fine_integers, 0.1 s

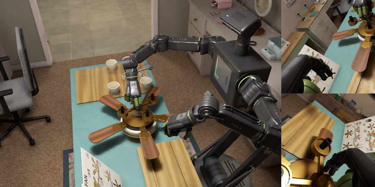R 523 -59 211, -1 0 -100, 7 100 0, 39, tips 15 20 124, 24 73 125, 7 74 125, -9 41 66, -21 39 59. L 433 345 367, 0 0 -100, -82 57 0, 49, tips 15 -15 124, 24 -78 125, 6 -79 126, -9 -40 66, -22 -39 60. Base. Camera 709 1088 1220, -14 -77 -63, -98 21 -4
52314,-5876,21112,-1095,-31299,25,3890,1516,1978,12424,2361,7335,12534,678,7401,12542,-949,4064,6623,-2112,3885,5923,43317,34516,36727,14580,-27818,78,4851,1488,-1505,12380,2413,-7841,12550,610,-7871,12563,-950,-3968,6606,-2169,-3861,5954,0,0,0

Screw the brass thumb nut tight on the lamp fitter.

52277,-5852,21168,5571,-30833,70,3924,1492,1911,12426,2360,7352,12537,675,7387,12538,-957,4079,6553,-2087,3887,5924,43307,34545,36759,14573,-27808,93,4860,1469,-1433,12386,2415,-7824,12548,613,-7933,12560,-950,-3968,6613,-2140,-3892,5881,4,-9,0
